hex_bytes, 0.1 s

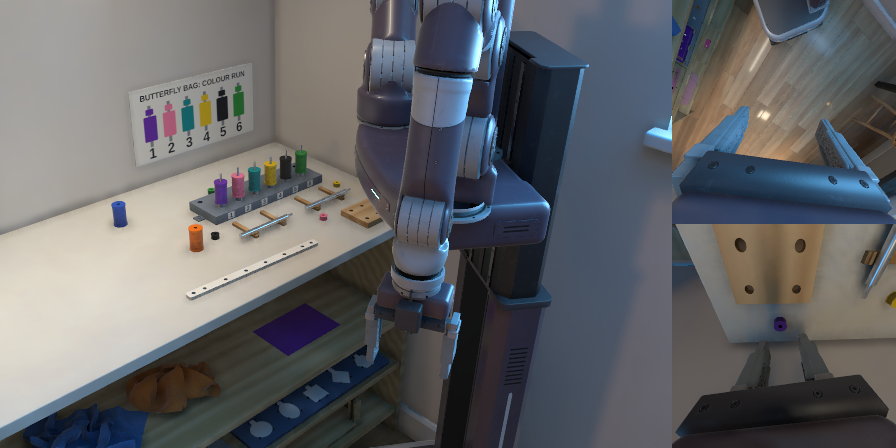R 180 845 1775, 17 95 26, -84 0 55, 41. L 126 665 824, 0 100 1, 95 0 -31, 94. Base. Camera 1704, 2 48 88, 100 -4 0

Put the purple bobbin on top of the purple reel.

8077F881C8008008008FA800800800800800800000800800800
